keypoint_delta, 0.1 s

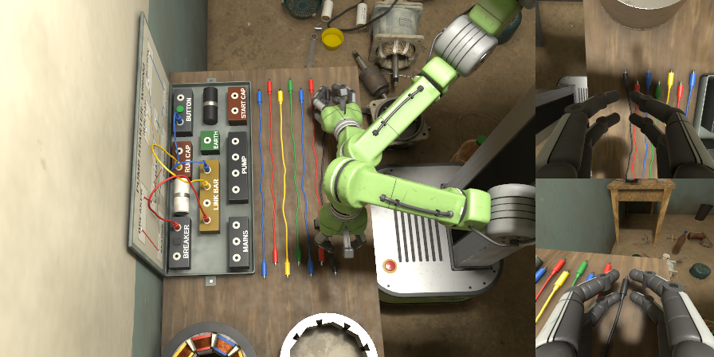R 128 1245 651, -17 53 83, 98 1 19, 13, tips 18 -14 147, 18 14 147, -18 15 147, -18 -15 147. L 126 1176 276, 0 99 -17, -100 0 -2, 13, tips 18 14 147, 18 -14 147, -18 -14 147, -18 15 147. Base. Camera 1274, -2 94 33, 100 2 0

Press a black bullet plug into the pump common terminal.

R505520489489465516498464519t500500500i500500500m500501500r500500500 L499500500496500500505500500t500500500i500500500m500500500r500500500 B500500500
